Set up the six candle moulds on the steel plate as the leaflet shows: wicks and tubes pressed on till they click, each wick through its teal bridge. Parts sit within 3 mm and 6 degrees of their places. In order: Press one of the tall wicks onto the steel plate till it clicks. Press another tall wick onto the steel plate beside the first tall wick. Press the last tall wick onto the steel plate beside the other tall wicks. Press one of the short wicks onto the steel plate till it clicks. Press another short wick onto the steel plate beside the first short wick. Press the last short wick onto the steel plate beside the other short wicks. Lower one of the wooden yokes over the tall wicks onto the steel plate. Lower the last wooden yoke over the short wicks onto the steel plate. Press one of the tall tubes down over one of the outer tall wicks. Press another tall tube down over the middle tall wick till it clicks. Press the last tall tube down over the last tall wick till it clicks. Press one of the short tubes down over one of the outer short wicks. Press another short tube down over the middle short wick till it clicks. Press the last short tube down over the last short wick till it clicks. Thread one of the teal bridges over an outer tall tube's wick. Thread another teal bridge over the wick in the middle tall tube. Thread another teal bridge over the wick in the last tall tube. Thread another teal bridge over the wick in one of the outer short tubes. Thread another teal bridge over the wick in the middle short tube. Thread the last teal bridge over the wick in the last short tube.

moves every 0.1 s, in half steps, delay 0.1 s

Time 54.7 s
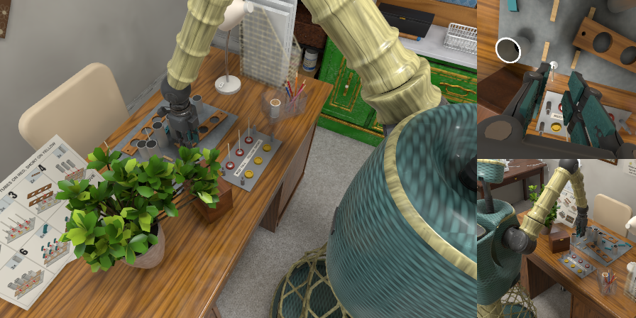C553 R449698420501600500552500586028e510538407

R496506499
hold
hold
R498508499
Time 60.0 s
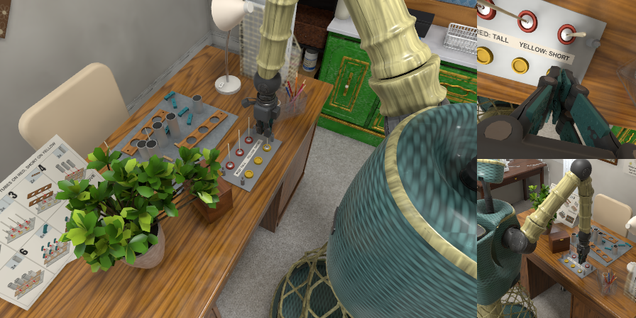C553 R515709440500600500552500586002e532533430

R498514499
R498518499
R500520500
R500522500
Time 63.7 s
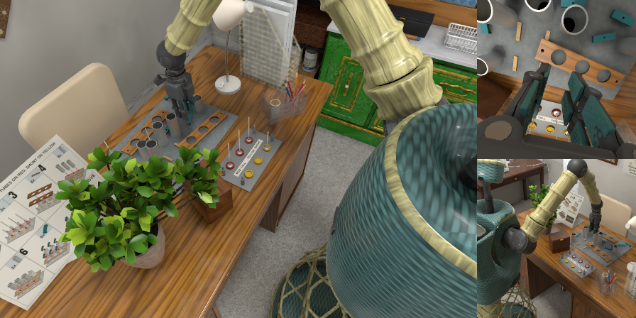C553 R445687445501600500552500586028e517538421

R394514508
R394518508
R396522509
R404530508
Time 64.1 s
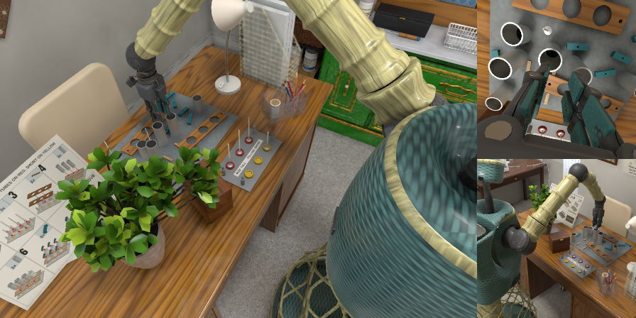C553 R422689446501600499552500586028e504552421

R417540505
R439542503
R468536502
R489522501
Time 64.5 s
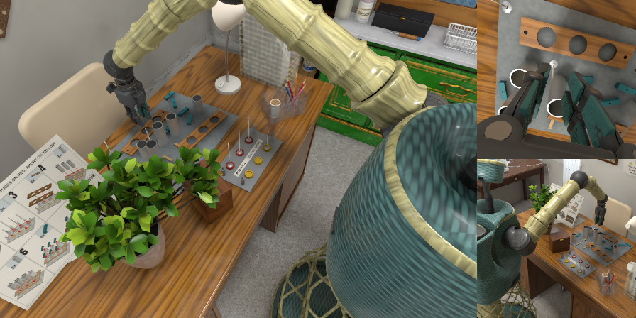C553 R402696448501600499552500586028e492568420

R500510500
hold
hold
hold
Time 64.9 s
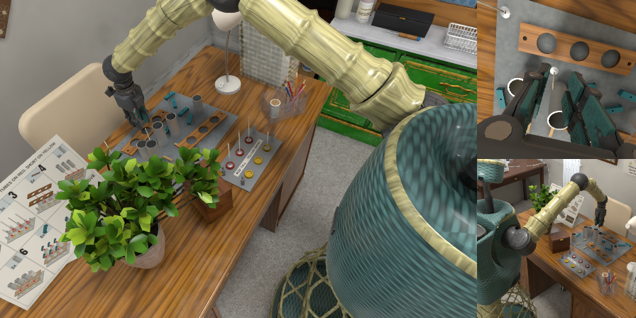C553 R399700448500600500552500586028e491570420

R501506498
R504516498
R502532497e495518506
R501540498e491526508
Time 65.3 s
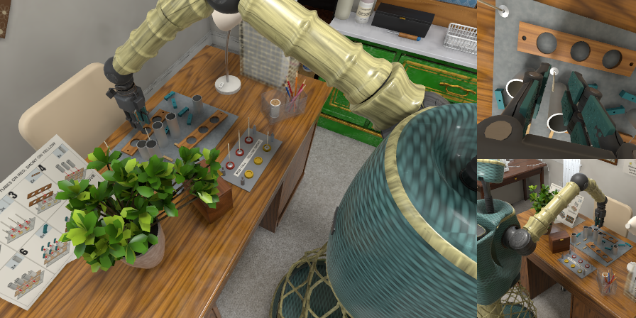C553 R399703448500600500552500586028e491571420

R501536498e491522505
R500524500
R500510500
hold
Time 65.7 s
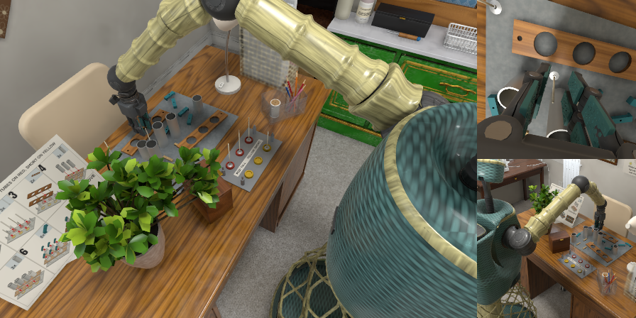C553 R399709448500600500552500586028e489576421

hold
R500500497500500500472
hold
hold
R500498500
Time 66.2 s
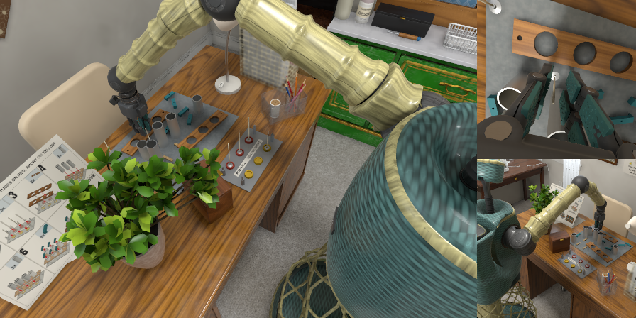C553 R399710447500600500552500586012e489576421

hold
hold
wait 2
R500484500
R500464500
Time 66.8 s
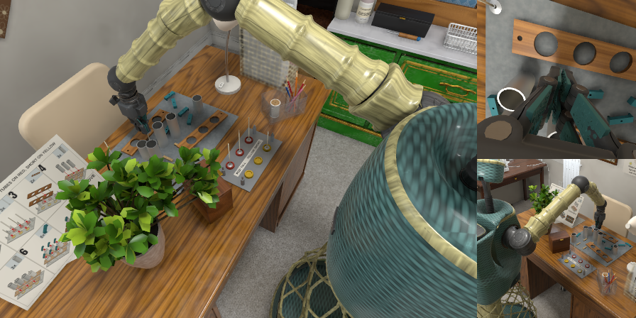C553 R399710448500600500552500586002e489576421

R501434498
R501412498
R501398498
R504396498
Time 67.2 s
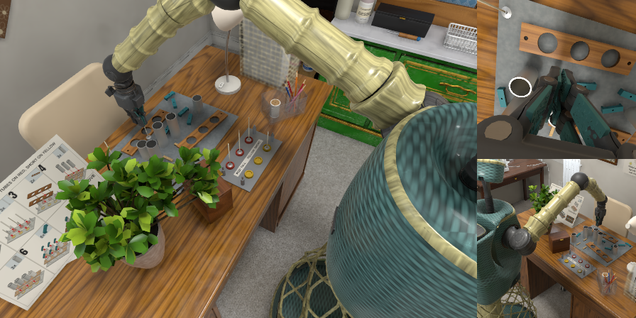C553 R399700448499600500552501586002e492568420

R519400495
R539408493
R564428484
R584452478e563424494
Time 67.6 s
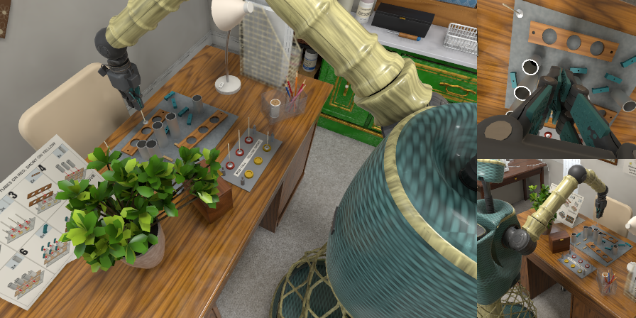C553 R404675447499600500552500586002e501553418

R596478476e564432497
R600496477e559442496
R604510478e554450497
R603518477e550458499
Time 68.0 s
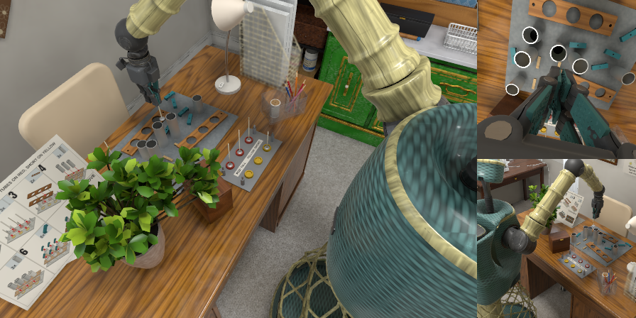C553 R421669443499600500552501586002e515537416

R601522478e545464498
R601526478e541468497
R601526478e539470496
R600524477e535472495
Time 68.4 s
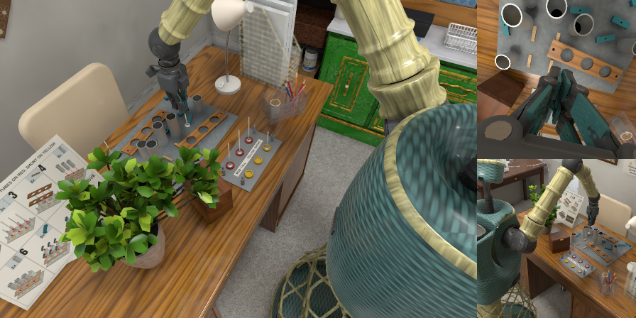C553 R446674438499600500552501586002e525529416

R598526476e534476496
R598528476e529480495
R599530479e525482494
R599530479e521486496
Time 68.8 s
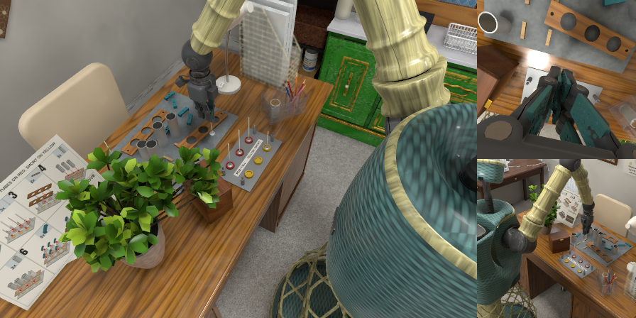C553 R465679433499600500552500586002e533523414

R597534478e515490497
R593536477e508494496
R594542478e498500499
R590546480e489508501
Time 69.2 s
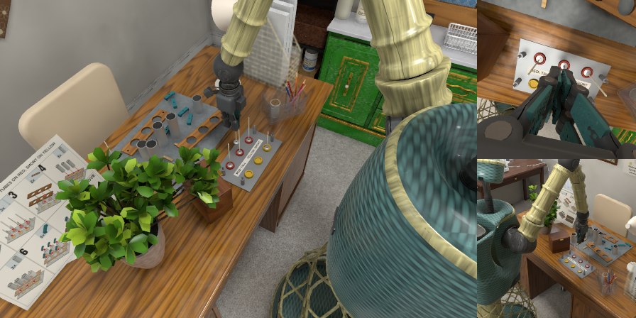C553 R489688428499600500552500586002e537521414

R575554483e469520506
R554558490e455530508
R528548494e457532509
R510532497e469524506
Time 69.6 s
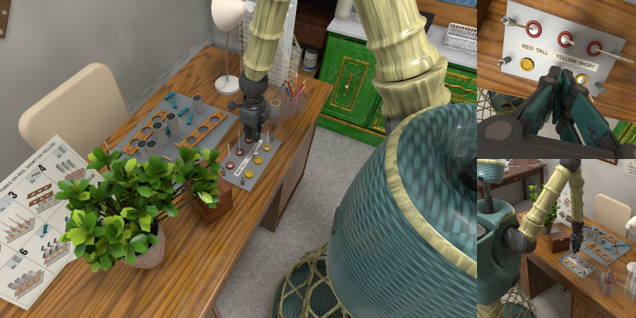C553 R505699425499600500552500586002e531525415

R501516498e482514503
Re494504501
hold
hold
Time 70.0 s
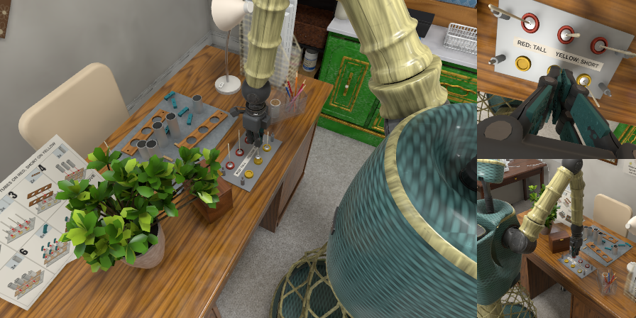C553 R506704424500600500552500586002e527528416

R501508498
R501516498
R500518497
R498516499
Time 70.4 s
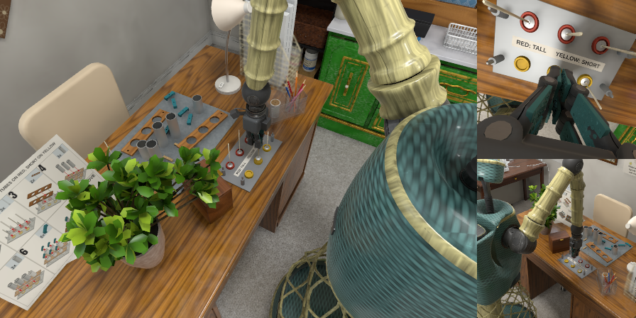C553 R506706424500600500552500586002e525530417

R501512498
R503512500
R502512501
R498510499
